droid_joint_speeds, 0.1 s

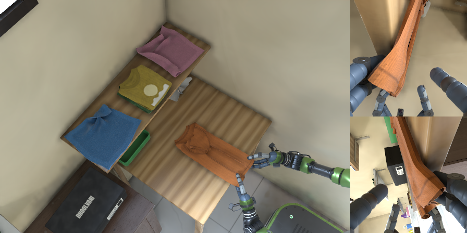R joints 1 -11 69 -31 72 -142, 502 -85 824, 77 62 -14, -18 0 -98, 51, tips 0 -34 146, 12 34 147, -12 34 147. L joints -11 -9 66 -23 69 -150, 502 29 823, 75 -65 -13, 17 0 99, 51, tips 0 35 146, 12 -33 147, -12 -34 147. Torso joints 633. Base. Camera 413 552 2493, 29 -34 -90, -81 -58 -4

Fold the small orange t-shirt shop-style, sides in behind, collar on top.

[0.03, 0.02, -0.07, -0.01, 0.06, -0.01, 0.67, 0.000, 0.015, 0.000, 0.000, -0.014, 0.000, 0.000, -0.014, 0.000, -0.01, 0.01, -0.04, 0.01, 0.03, -0.02, 0.67, 0.000, -0.025, 0.000, 0.000, 0.014, 0.000, 0.000, 0.014, 0.000, 0.000, 0.000, 0.000, 0.00]
